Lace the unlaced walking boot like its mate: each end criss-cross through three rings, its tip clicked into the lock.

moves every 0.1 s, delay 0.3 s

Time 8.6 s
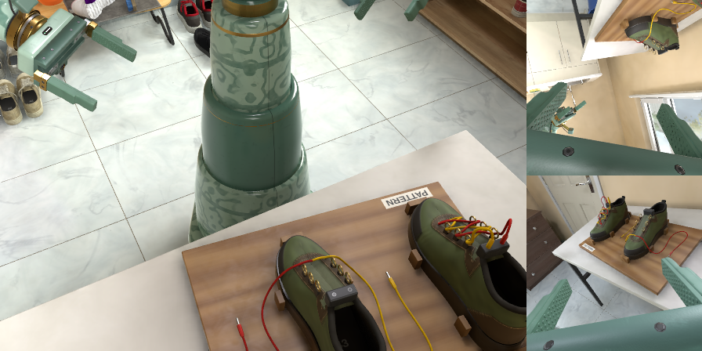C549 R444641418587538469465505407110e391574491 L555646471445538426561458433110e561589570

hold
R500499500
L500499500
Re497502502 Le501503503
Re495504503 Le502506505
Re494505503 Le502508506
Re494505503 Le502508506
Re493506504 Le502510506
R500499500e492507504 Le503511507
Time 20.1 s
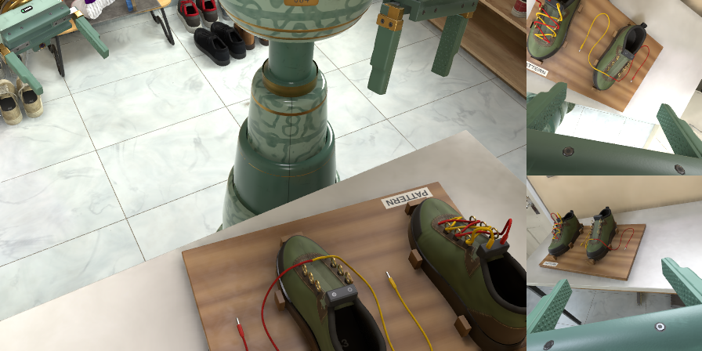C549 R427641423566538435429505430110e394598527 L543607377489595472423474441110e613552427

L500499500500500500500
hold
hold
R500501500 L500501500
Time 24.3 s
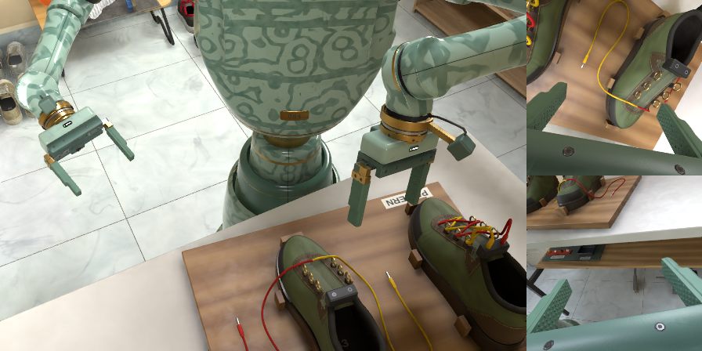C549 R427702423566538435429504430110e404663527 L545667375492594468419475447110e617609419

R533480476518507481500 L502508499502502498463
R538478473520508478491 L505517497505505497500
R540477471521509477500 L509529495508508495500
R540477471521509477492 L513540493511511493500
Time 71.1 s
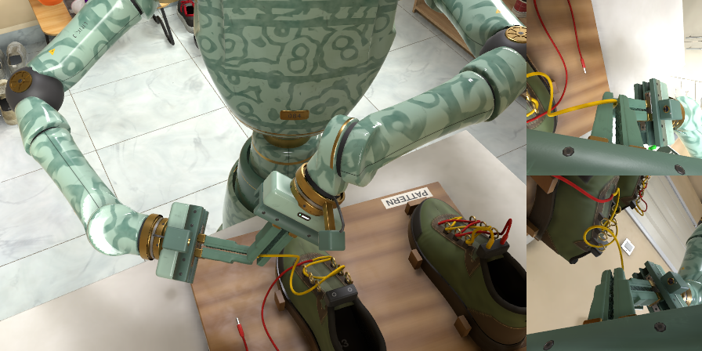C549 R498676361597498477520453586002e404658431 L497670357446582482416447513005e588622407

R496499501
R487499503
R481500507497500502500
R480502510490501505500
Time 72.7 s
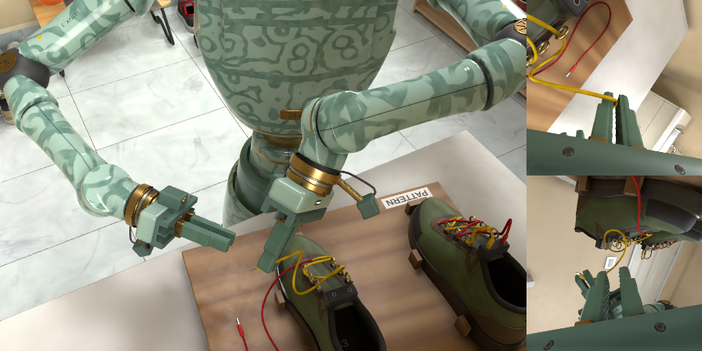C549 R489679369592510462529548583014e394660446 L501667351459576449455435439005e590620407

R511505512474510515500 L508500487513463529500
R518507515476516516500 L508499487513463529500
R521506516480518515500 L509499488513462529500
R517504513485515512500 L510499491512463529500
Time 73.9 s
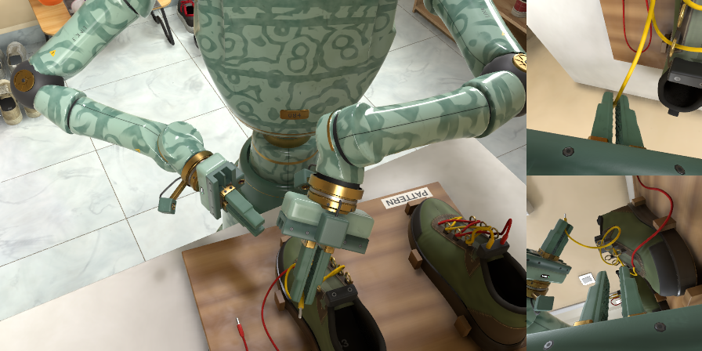C549 R500684379567508426499599510014e398668448 L513665338472573437593536501005e591634407

L509498504513463530500e507499502
L509498505513463530500e507499502
L509499506514464529500e508500502
L508499507516465530500e506507502
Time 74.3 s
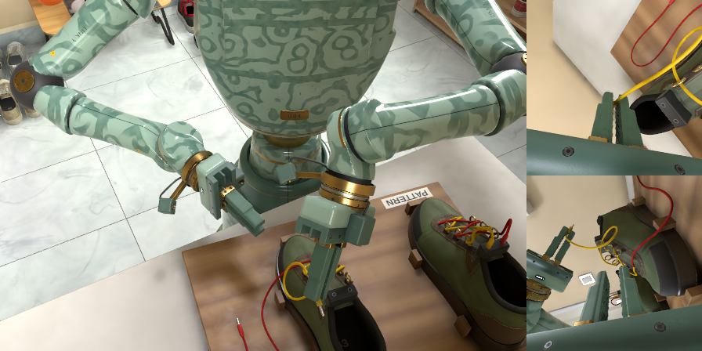C549 R500684379567508426499599510014e398668448 L517665338474573437561563549005e595633408

L506500507518468531500e506515503
L505500506520470532500
L504500506521472532500
L503501506519475531500
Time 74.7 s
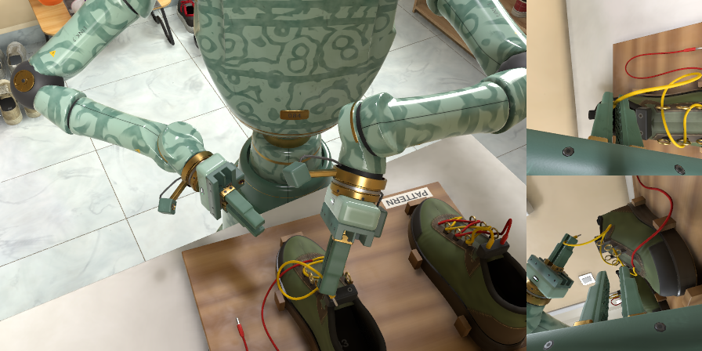C549 R500684379567508426499599510014e398668448 L521664341475576440486559580006e598635409

L503503505515480524500e504527508
L503508505508489513500
L502509504503496505500
hold
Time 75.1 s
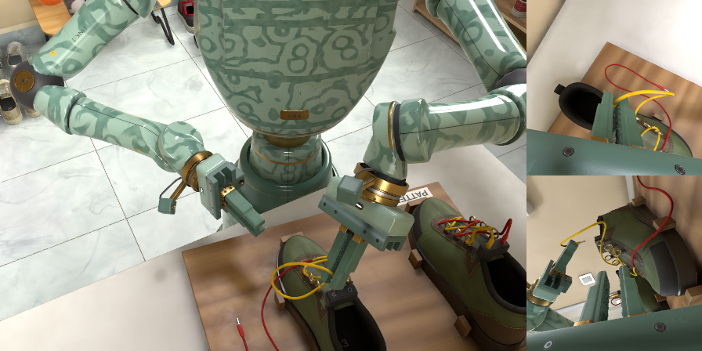C549 R500684379567508426499599510014e398668448 L523664343461578451434514574005e600644411

L501501501
hold
hold
hold
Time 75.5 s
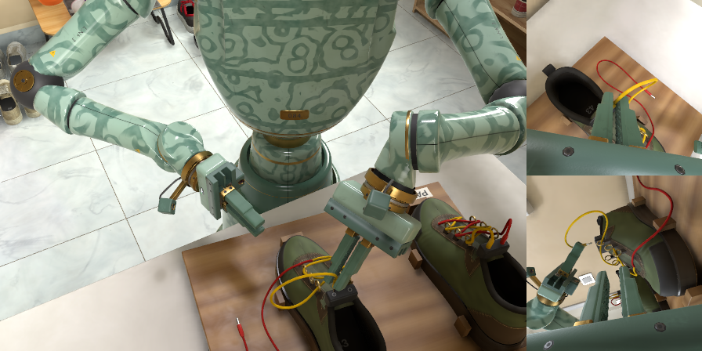C549 R500684379567508426499599510014e398668448 L524667345456577453426499567005e601650413

hold
hold
hold
hold
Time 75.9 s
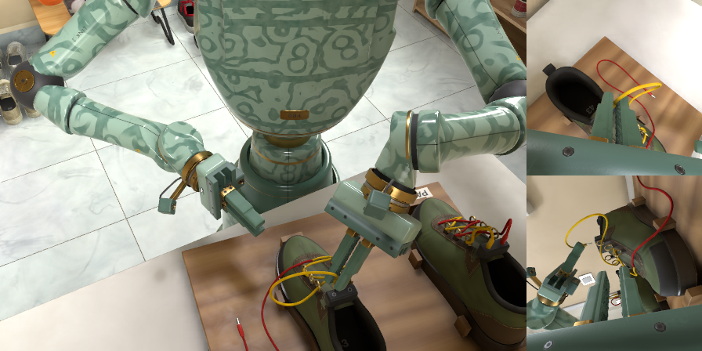C549 R500684379567508426499599510014e398668448 L524667345456577453426500567005e602650413

hold
hold
hold
hold
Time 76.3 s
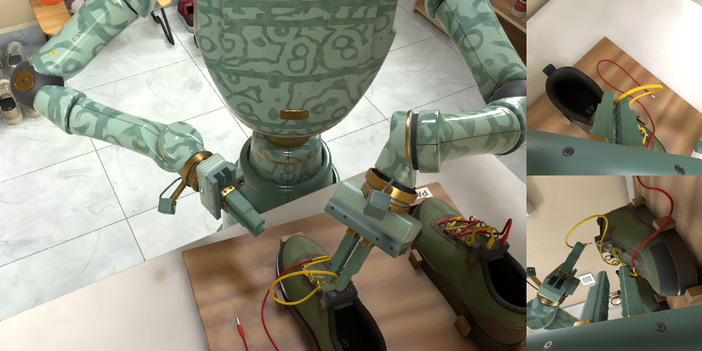C549 R500684379567508426499599510014e398668448 L524667345457577453426500567005e602650413

L500501501499500501500
L500502501498499501500
L501503501498499501500
L500504501
L500505500
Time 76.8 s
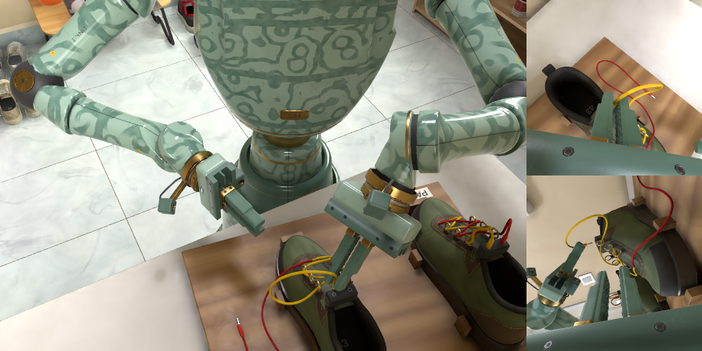C549 R500684379567508426499599510014e398668448 L524668345456576452426500567005e602651414

L500504500
L500504501
L500505501
L500506501
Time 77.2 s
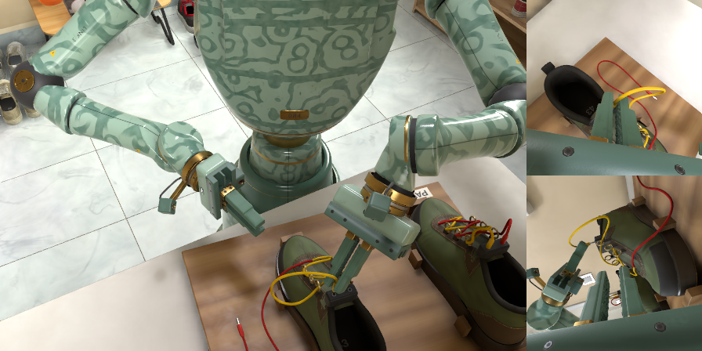C549 R500684379567508426499599510014e398668448 L524670345456575451426500567005e602653414

L500507500
L500507500
L500507501
L500508500
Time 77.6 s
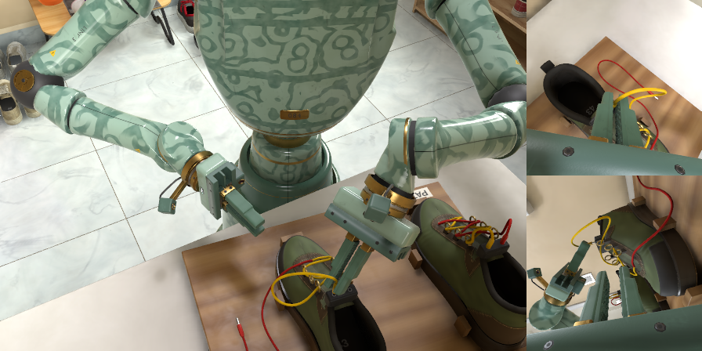C549 R500684379567508426499599510014e398668448 L524671345456574450426500567005e603654415

L500509500
L500509500
hold
hold
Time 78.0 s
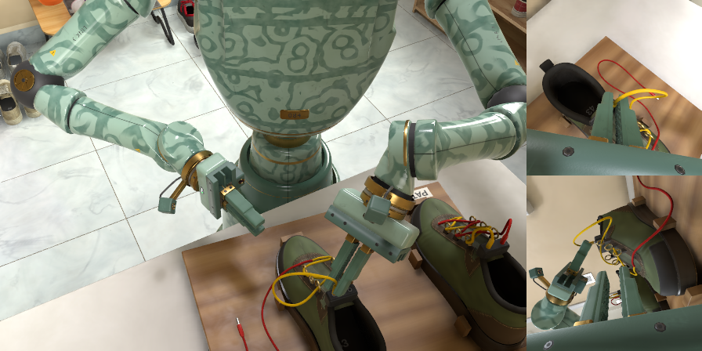C549 R500684379567508426499599510014e398668448 L524672345455574450426501567005e603655415

L500503501
L500501501
L500499501
L500498501
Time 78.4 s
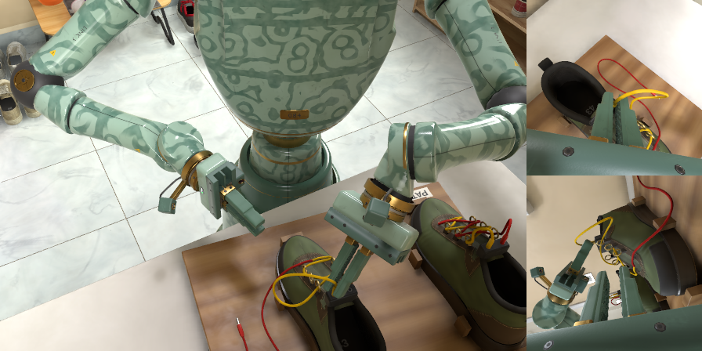C549 R500684379567508426499599510014e398668448 L524673345455574450426500567005e603655416

L500497501
hold
hold
R493499503500497501500 L500498500499500500512
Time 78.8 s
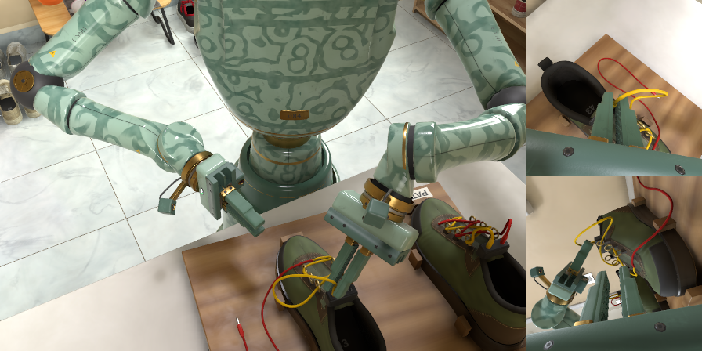C549 R500684379567508426499599510014e398668448 L524673345456575451426500567005e603655415

R486497505500492501500 L500497501
R479495507501488500500 L503492506500500500500
R475495509501485500500 L508486510
R478497508501487501500 L511481514500501499500
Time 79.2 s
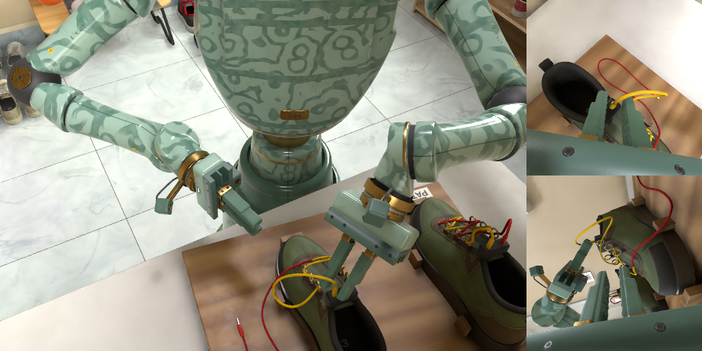C549 R498684380569509428498599510014e396667449 L524672345456575450426501567017e602654415

R483500506501491502500 L510479518500504497500
R492499503 L508481518500512490500
R497500501 L505485517500521482500
L503488516500525478500
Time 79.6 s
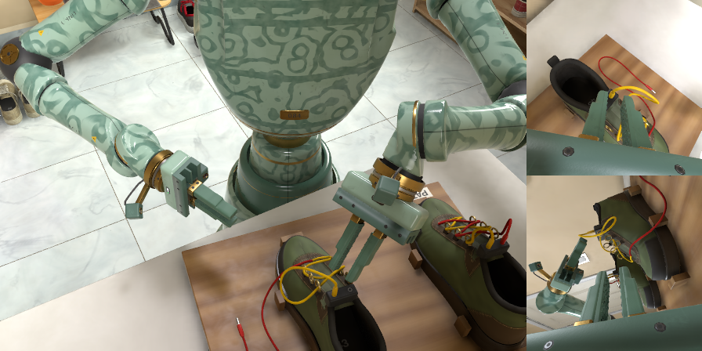C549 R490682383580510441496599511014e390664460 L527667349456575450426501567017e606652416

R500500500500500500500 L502488517500526478500
L502487517499526479500
L503487517499526478500
L503487517500525478500
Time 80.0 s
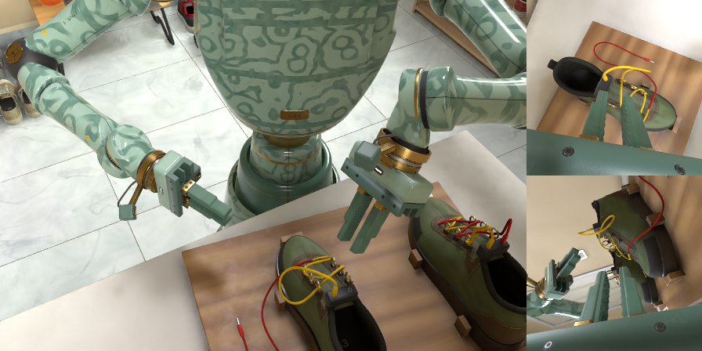C549 R487682383582510444495599511014e391667465 L530660357464585462453519586017e608640413

R500499500 L503487516500524479500
L502489513499520483500
L502492509499514488500
L501496505500507494500
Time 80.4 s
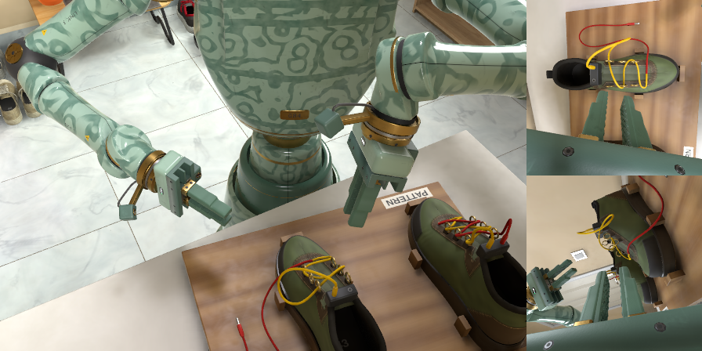C549 R487682383582511444495599511014e391667464 L531654364481594471496529596017e605624411

hold
L500499500
hold
B500500499
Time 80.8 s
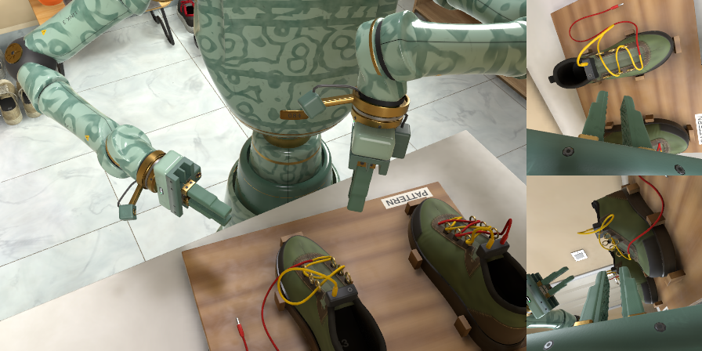C549 R487682383582511444495599511014e391667464 L532652367490596473518529594017e602616411

B500501491
B500501476
B500502460
B501503446
B501504438
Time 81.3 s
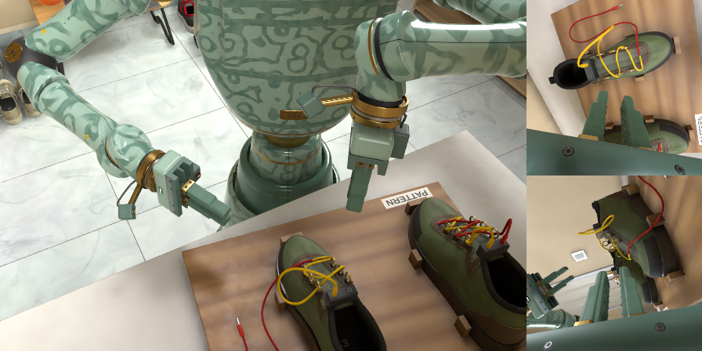C549 R486682384582511443495599511014e390667465 L531651367489596473518529594017e601615410

B501504434
B501503436
B500503443
B500503453
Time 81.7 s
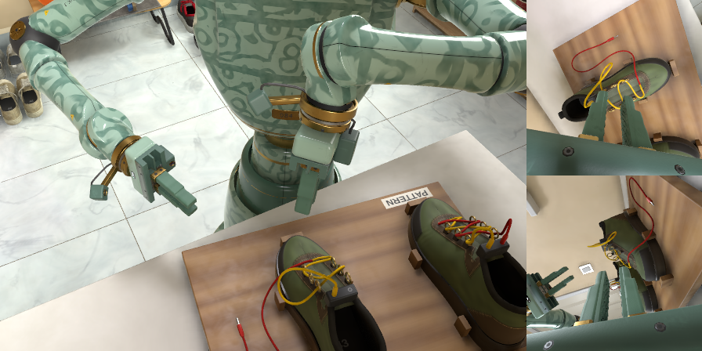C549 R470682389572511432497599512014e388667485 L511652366485596475532528590017e588615398

B500502469
B500501485
hold
hold
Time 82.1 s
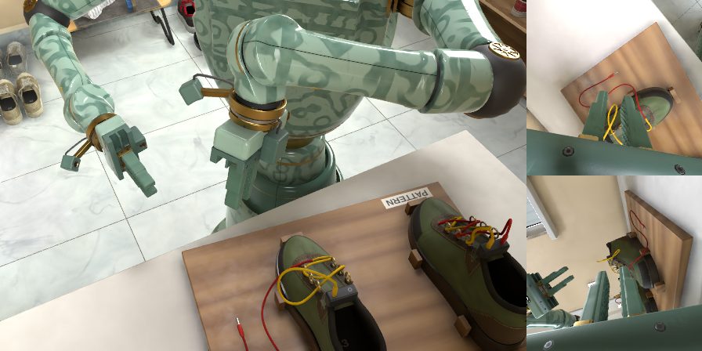C549 R453682398560511420499599512014e389667506 L490651369482596478547528583017e571615387

hold
hold
L500501500498508498500
L501502498497516496500
L501502497495524495500
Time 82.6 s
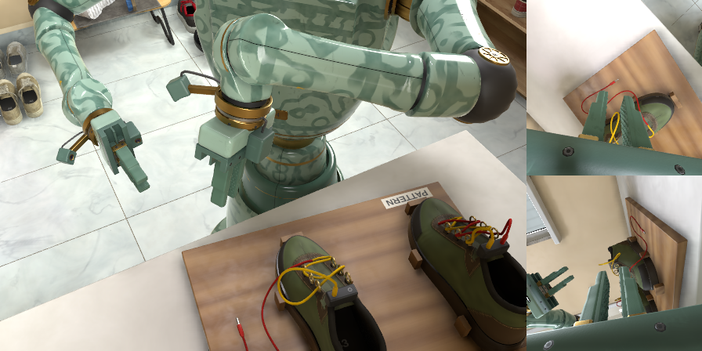C549 R451682400557511419499599512014e389667510 L487651369481596478549529582017e568615385

L501504497494530493500
L501504497494532492500
L501504497494531493503
L501504496493532493500
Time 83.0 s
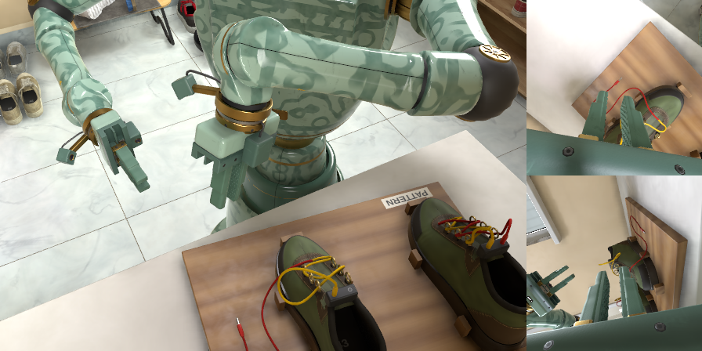C549 R451682400558511419499599512014e389667510 L487652368481596478567529568017e569614386

L501504497493532493500
L501503497494532493500
L501504497494532492500
L501504496493532492500
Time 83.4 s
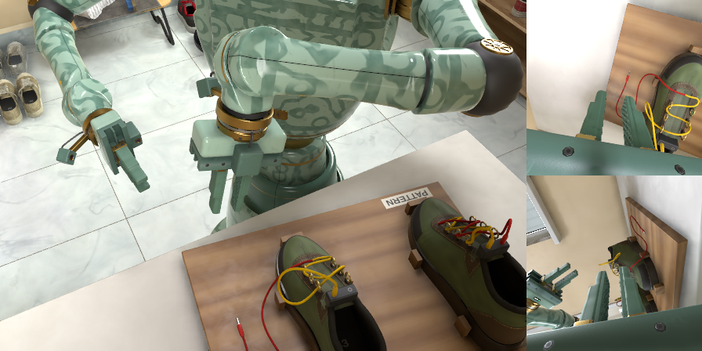C549 R451682400558511419499599512014e389667510 L487654367481596478594524526020e569613386

L500504497493532493500
L501504497494532493500
L501503497494532492500
L501504496493532492500
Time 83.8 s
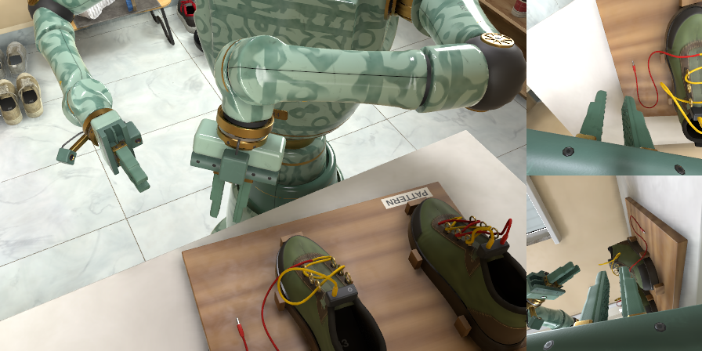C549 R451682400558511419499599512014e389667510 L488656365482596478596513477020e570611386

L501504496493532493500
L501504497494532493500
L501503497494532492500
L501504497494532492500
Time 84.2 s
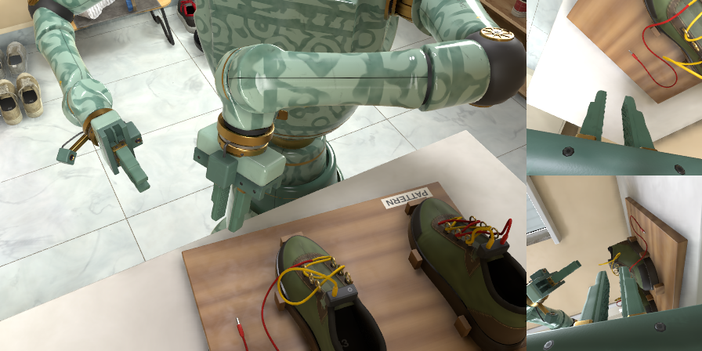C549 R451682400558511419499599512014e389667510 L488658364482596477579500438020e570609387

L501504496493532493500
L501504496493532493500
L501503497494532492500
L501504497494532492500
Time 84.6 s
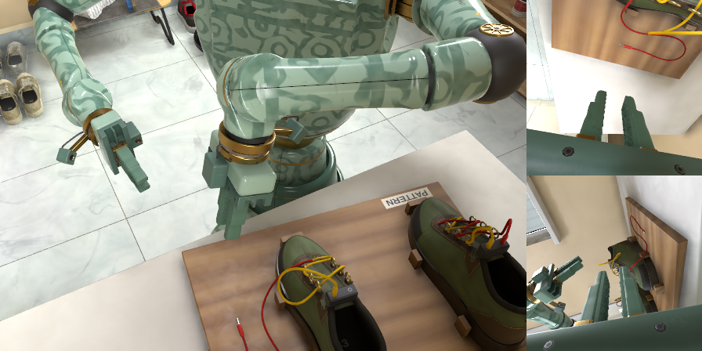C549 R451682400558511419499599512014e389667510 L488660362482596477534484407020e570608387

L500504497494531492500
L501504497494531492500
L501505496493532492500
L501507495493532492500
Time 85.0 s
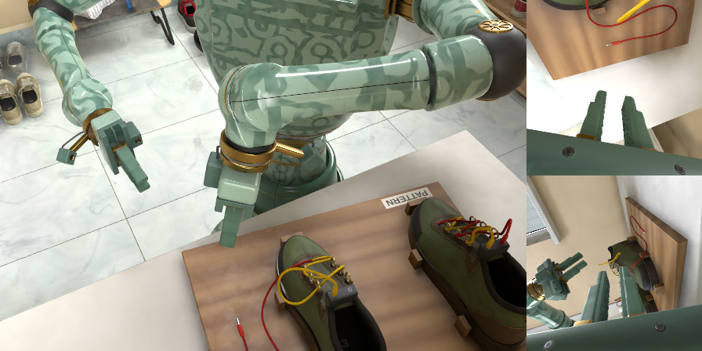C549 R451682400558511419499599512014e389667510 L488662360481595477491475404020e570607387

L501510495494531492500
L502516494497529492500
L503523492500526490500
L504533489504520488500
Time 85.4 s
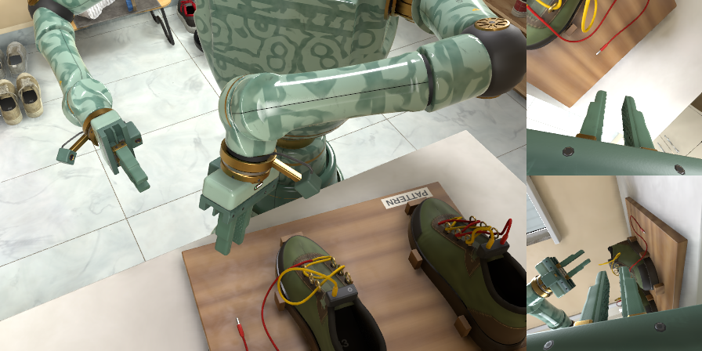C549 R451682400558511419499599512014e389667510 L489664358482595476445470422020e569606387

L505543487507516487500
L505546486508514487500
L506545487507512489500
L505541489504507493500
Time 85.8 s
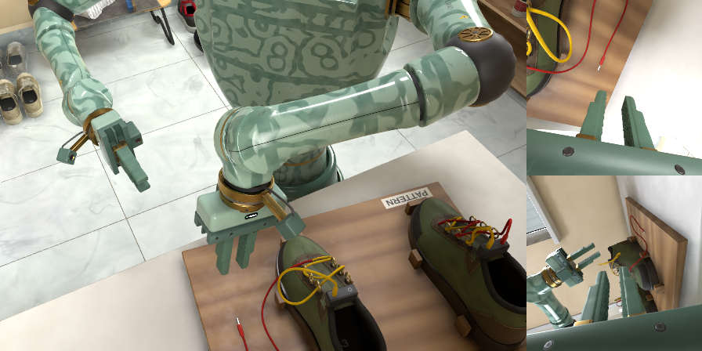C549 R451682400557511419499599512014e389667510 L489673355486597480415478453020e564610387

L504536491
L503529493
L502521495
L501510497
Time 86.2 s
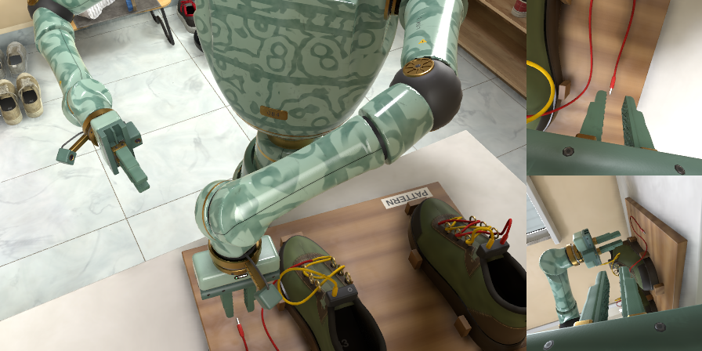C549 R451682400557511419499599512014e389667510 L492695348502600493405500469020e552622387

hold
hold
hold
hold
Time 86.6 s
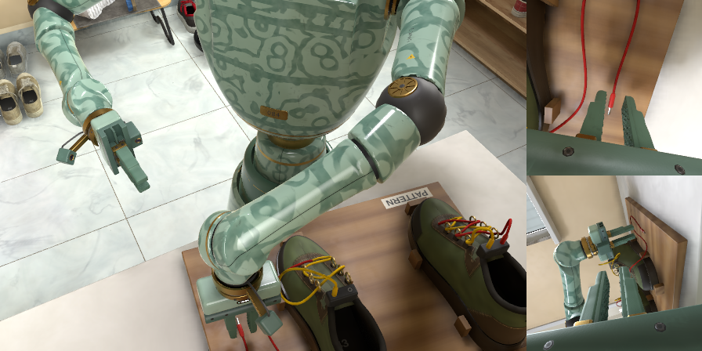C549 R451682400557511419499599512014e389667510 L492704346502600493405500470020e550628387

hold
L499499500
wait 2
L500500501
hold
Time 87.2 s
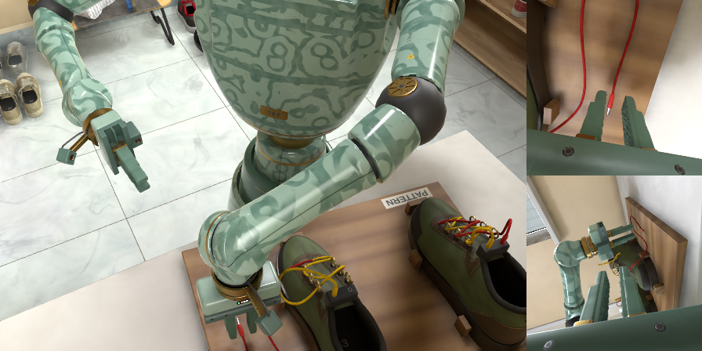C549 R451682400558511419499599512014e389667510 L492704346502600493405500469020e550628387

hold
L501502501
L501504501
L501505501
L500504501500499500500
L500504501
L500504501
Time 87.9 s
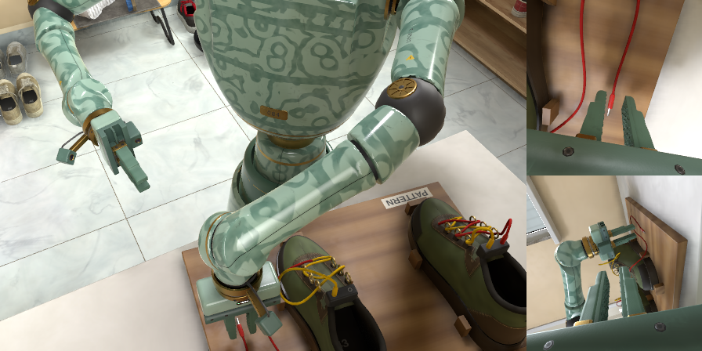C549 R451682400558511419499599512014e389667510 L492705346502600493405500469020e550629387

L501505501
L501505501
L500504500
L500504500
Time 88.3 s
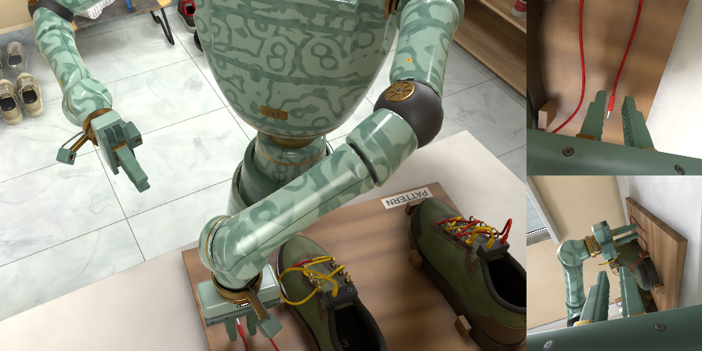C549 R451682400558511419499599512014e389667510 L492707346502600493405500469020e549630388

L500505500
L500505500
L500504501
L500504501
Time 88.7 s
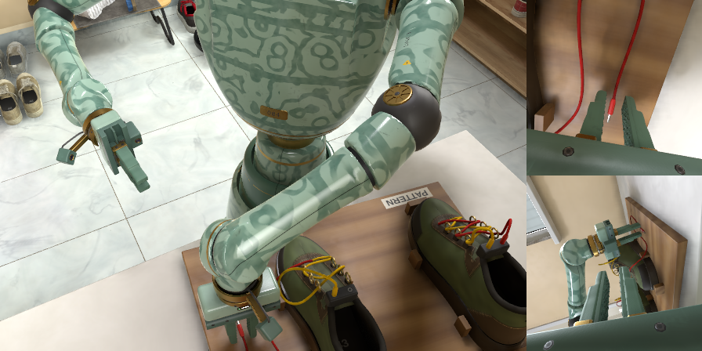C549 R451682400558511419499599512014e389667510 L492710346502600493405500469020e549632388

L500499500
L500499501
hold
hold
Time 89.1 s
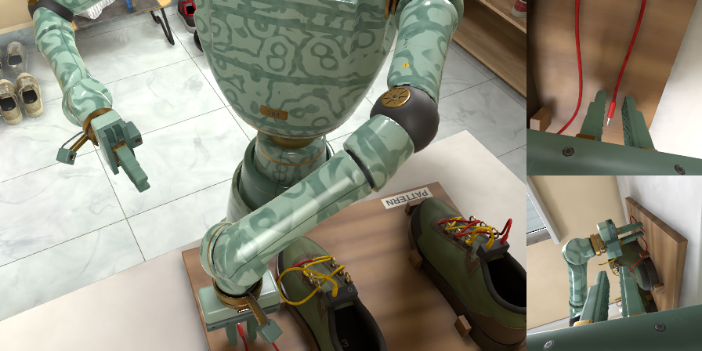C549 R451682400558511419499599512014e389667510 L492711346502600493405500469021e549633388

hold
L500500500
hold
L501500500
hold
